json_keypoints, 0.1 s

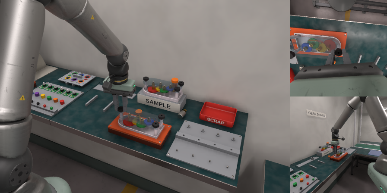R 393 -274 86, 0 0 -100, 42 91 0, 23. Base. Camera -342 -247 601, 83 -14 -54, -16 -99 0
{"arm": {"points": [392.8, -274.3, 206.2, 384.1, -293.8, 86.2, 402.0, -254.9, 86.2]}, "base": [0.0, 0.0, 0.000]}

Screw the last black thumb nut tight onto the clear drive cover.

{"arm": {"points": [392.8, -274.0, 206.3, 386.4, -299.6, 86.3, 399.7, -248.5, 86.3]}, "base": [0.1, 0.1, 0.000]}
